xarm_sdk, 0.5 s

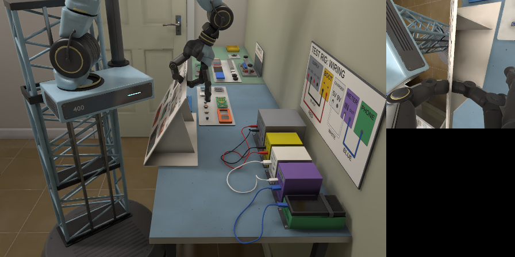R 229 322 234, -28 -38 -88, 52 71 -47, 0, tips 0 -13 157, 30 110 168, 0 7 159, -30 109 168. Base. Camera 1170 -339 683, -70 53 -49, 60 80 1
arm.set_servo_cartesian([229.5, 321.7, 234.2, -152.0, 0.0, 143.6])
arm.set_gripper_position(0)
arm.move_thumb(0.0, -12.9, 156.7)
arm.move_index(30.3, 109.5, 168.2)
arm.move_middle(0.0, 7.0, 159.1)
arm.move_ring(-30.3, 109.4, 168.3)
base.move(0.0, 0.0, 0.0)

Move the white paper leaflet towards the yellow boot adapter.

arm.set_servo_cartesian([234.2, 318.8, 248.4, -151.9, 0.0, 143.6])
arm.move_thumb(0.0, -0.2, 148.9)
arm.move_index(30.3, 96.0, 175.7)
arm.move_middle(0.0, -14.7, 144.2)
arm.move_ring(-30.3, 95.9, 175.8)
